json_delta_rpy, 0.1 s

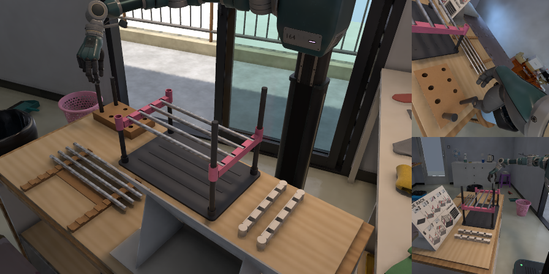R 517 -554 980, 0 1 -100, 86 51 0, 37, tips 15 21 124, 24 73 125, 6 73 125, -10 40 66, -22 39 60. Base. Camera 1190 453 1536, -65 -50 -58, -62 79 2

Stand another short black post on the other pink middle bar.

{"arm": {"position": {"x": -0.5, "y": -4.3, "z": -1.2}}}
